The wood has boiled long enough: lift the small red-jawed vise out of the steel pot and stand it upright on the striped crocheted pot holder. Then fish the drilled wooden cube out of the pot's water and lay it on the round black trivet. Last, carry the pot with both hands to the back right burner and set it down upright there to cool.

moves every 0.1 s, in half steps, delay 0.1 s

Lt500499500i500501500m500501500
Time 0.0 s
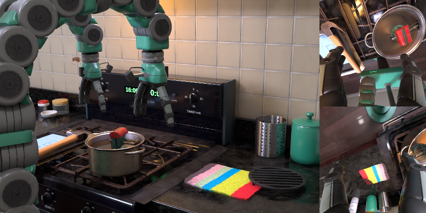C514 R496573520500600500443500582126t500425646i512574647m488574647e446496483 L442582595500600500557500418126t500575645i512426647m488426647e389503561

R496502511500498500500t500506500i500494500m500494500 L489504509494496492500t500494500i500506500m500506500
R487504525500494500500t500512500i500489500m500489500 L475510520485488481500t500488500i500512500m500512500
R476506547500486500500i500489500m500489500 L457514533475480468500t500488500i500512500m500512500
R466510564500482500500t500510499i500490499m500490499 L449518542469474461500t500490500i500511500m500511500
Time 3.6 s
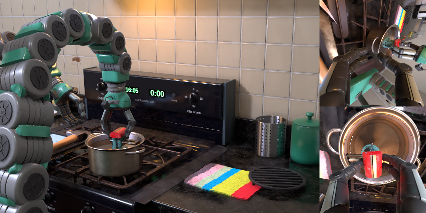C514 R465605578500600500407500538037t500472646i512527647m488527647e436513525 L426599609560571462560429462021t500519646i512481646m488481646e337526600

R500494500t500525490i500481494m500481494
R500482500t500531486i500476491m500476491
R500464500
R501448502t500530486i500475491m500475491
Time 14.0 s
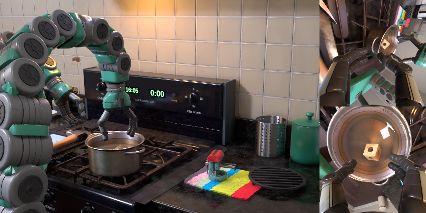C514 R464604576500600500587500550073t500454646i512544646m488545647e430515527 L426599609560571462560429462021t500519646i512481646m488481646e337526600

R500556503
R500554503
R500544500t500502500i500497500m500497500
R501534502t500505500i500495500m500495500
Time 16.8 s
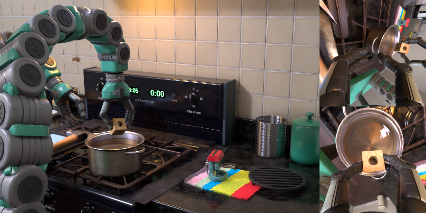C514 R464596577500600500586500551030t500479644i512526647m488526647e431512525 L426599609560571462560429462021t500519646i512481646m488481646e337526600

hold
hold
hold
hold
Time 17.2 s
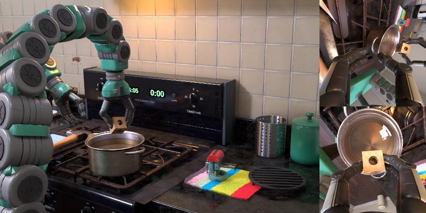C514 R464595577500600500586500551030t500479644i512526647m488526647e431512525 L426599609560571462560429462021t500519646i512481646m488481646e337526600

hold
hold
hold
hold
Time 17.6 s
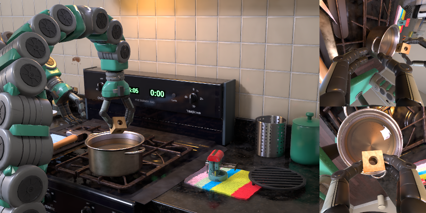C514 R464595577500600500586500551030t500479644i512526647m488526647e431512525 L426599609560571462560429462021t500519646i512481646m488481646e337526600

hold
hold
hold
hold
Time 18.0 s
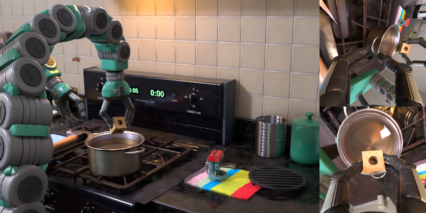C514 R464595577500600500586500551030t500479644i512526647m488526647e431512525 L426599609560571462560429462021t500519646i512481646m488481646e337526600

hold
hold
hold
hold
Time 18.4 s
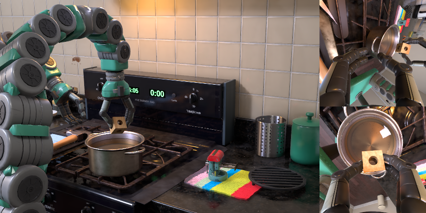C514 R464595577500600500586500551030t500479644i512526647m488526647e431512525 L426599609560571462560429462021t500519646i512481646m488481646e337526600

hold
hold
R504500499
R518500497502504499500
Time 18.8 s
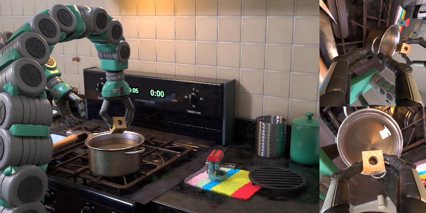C514 R464595577500600500586500551030t500479644i512526647m488526647e431512525 L426599609560571462560429462021t500519646i512481646m488481646e337526600

R538500493505510496500
R564498488508516494500
R583498483511522491500
R599498481514526489500
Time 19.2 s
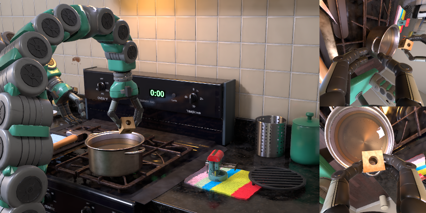C514 R474595576503600504590496544030t500479644i512526647m488526647e434511523 L426599609560571462560429462021t500519646i512481646m488481646e337526600

R608498479516528488500
R611500477514530489500
R612500479516530488500
R610502478517528489500
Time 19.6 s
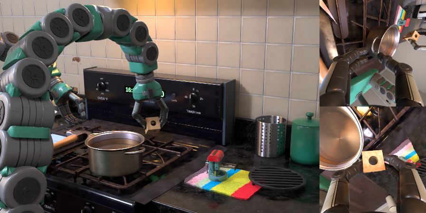C514 R496595572512599512596486524030t500479644i512526647m488526647e444511519 L426599609560571462560429462021t500519646i512481646m488481646e337526600

R610502478518528491500
R611502480518528491500
R612504479520528490500
R612506479521528491500
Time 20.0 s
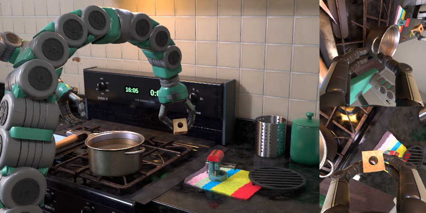C514 R518595568520596521598478503030t500479644i512526647m488526647e455512514 L426599609560571462560429462021t500519646i512481646m488481646e337526600

R611510480521528491500
R612514481522528493500
R611516480522528493500
R611518480522526496500
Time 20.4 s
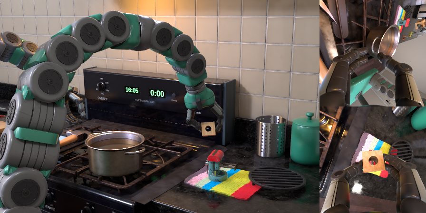C514 R538596565528591529596476483030t500479644i512526647m488526647e469515510 L426599609560571462560429462021t500519646i512481646m488481646e337526600

R611518480524526494500
R611524480525526496500
R606530481525526496500
R606538481525526496500
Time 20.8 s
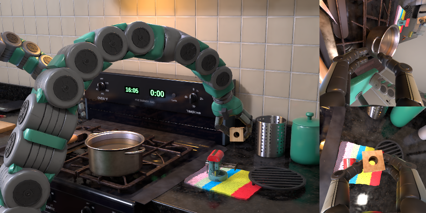C514 R561600561536586537590478463030t500479644i512526647m488526647e484520504 L426599609560571462560429462021t500519646i512481646m488481646e337526600

R601548483525524496500
R592564484526522498500
R579576484523520497500
R554586488514512499500
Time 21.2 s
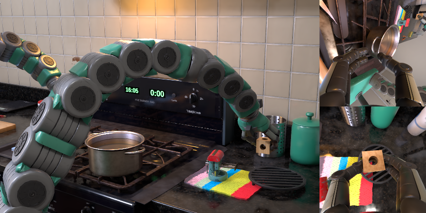C514 R584611557545577545581486443030t500479644i512526647m488526647e500530499 L426599609560571462560429462021t500519646i512481646m488481646e337526600

R532588495
R513574500
R503552500
R498536501
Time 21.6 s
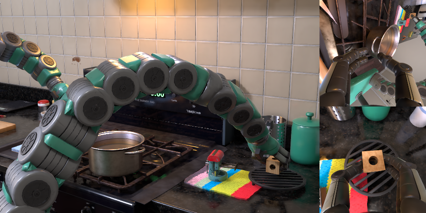C514 R590625556546575547579489440030t500479644i512526647m488526647e510541497 L426599609560571462560429462021t500519646i512481646m488481646e337526600

R500526500
R500514500
hold
hold
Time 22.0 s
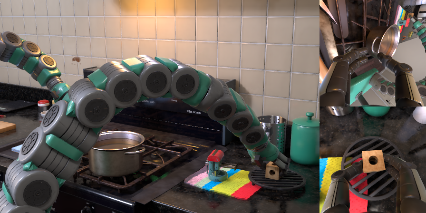C514 R590630556547575547579488440030t500479644i512526647m488526647e511544497 L426599609560571462560429462021t500519646i512481646m488481646e337526600

R500506500
Rt500510497i500490497m500490497
Rt500503499i500497499m500496499
R498504501t500499500i500501500m500501500
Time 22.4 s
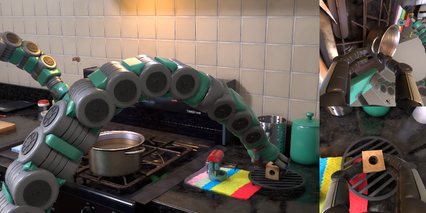C514 R590630556547575547579488440030t500479644i512526647m488526647e511544497 L426599609560571462560429462021t500519646i512481646m488481646e337526600

Rt500498500i500501500m500501500
R500504500t500497500i500502500m500502500
Ri500502500m500502500
Rt500492501i500505500m500505500
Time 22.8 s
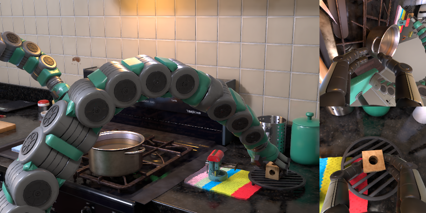C514 R590630556547575547579488440033t500478644i512528647m488528647e511544497 L426599609560571462560429462021t500519646i512481646m488481646e337526600

Rt500483502i500510500m500510500
Rt500481502i500507500m500508500
Rt500489501m500505500
Rt500498500
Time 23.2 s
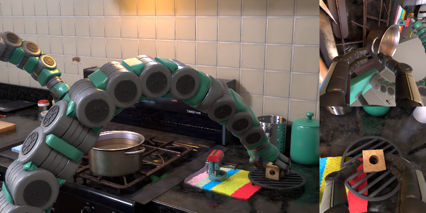C514 R590630556547575547579488440058t500461646i512536647m488536647e511544497 L426599609560571462560429462021t500519646i512481646m488481646e337526600

hold
hold
hold
R496482495
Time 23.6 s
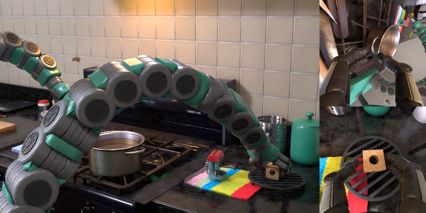C514 R590630556547575547579488440059t500461646i512537647m488537647e511544497 L426599609560571462560429462021t500519646i512481646m488481646e337526600

R491462489
R487438480502502506500
R480422475504502512500
R462412471507502522500
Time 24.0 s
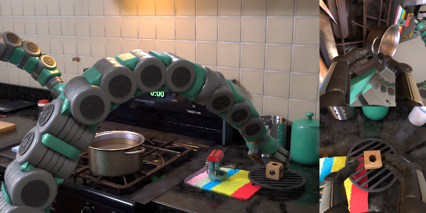C514 R588622553545576547579491439058t500461646i512537647m488537647e508539495 L426599609560571462560429462021t500519646i512481646m488481646e337526600

R445414472509502531500t500503500i500497500m500497500
R426428474508502537500t500508500i500491500m500491500
R412442477508502537500t500512500i500488500m500488500
R401456480509502538500t500512500i500487500m500487500
